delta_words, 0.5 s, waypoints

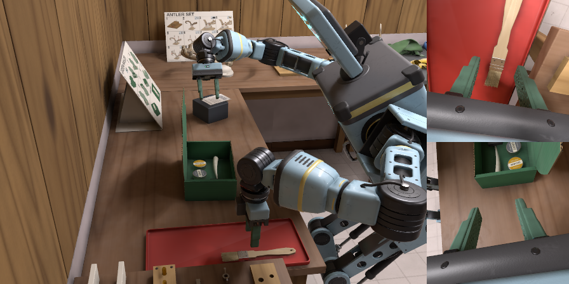R -11 592 1416, 10 74 -66, -99 1 -14, 48. L 104 716 801, 0 100 0, 14 0 -99, 49. Base. Camera 791, 0 49 87, 100 -1 0

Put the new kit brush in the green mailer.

R right 0 L down 56 near 2 B500500500
